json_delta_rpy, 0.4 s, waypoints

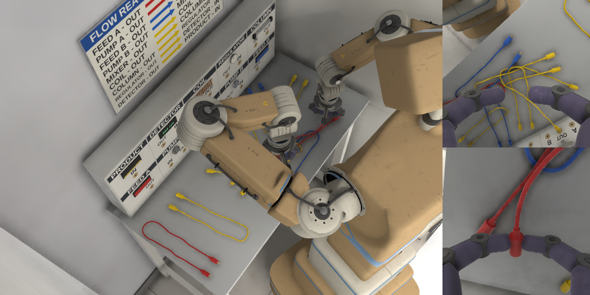R 401 -155 28, 12 -17 -98, 79 61 -1, 7, tips 0 -12 129, 0 12 130. L 275 169 231, 6 -2 -100, 34 94 0, 22, tips 0 20 130, 0 -19 130. Base. Camera -189 570 1390, 45 -23 -86, -57 -81 -9

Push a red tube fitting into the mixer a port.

{"right": {"position": {"x": 25.5, "y": 4.4, "z": -14.2}, "rotation": {"roll": 0.3, "pitch": -0.3, "yaw": 30.3}, "grip": 0.00, "thumb": {"thumb_x": 0.0, "thumb_y": 18.4, "thumb_z": -13.3}, "index": {"index_x": 0.0, "index_y": -27.1, "index_z": -21.8}}, "left": {"position": {"x": 0.2, "y": 0.4, "z": -0.1}, "index": {"index_x": 0.0, "index_y": -0.2, "index_z": 0.0}}}
